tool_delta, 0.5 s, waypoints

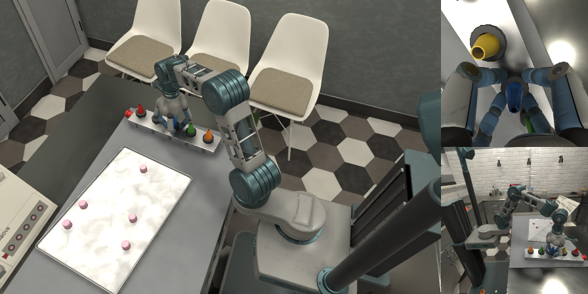R -128 925 805, 0 100 0, 100 0 -6, 36, tips 0 -28 157, 28 0 157, 0 27 157, -27 0 157. Base. Camera 993, 4 79 61, 100 -5 0

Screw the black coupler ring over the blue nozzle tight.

R500500487500500478518t500491500i509500499m500510499r491500500 B500500500
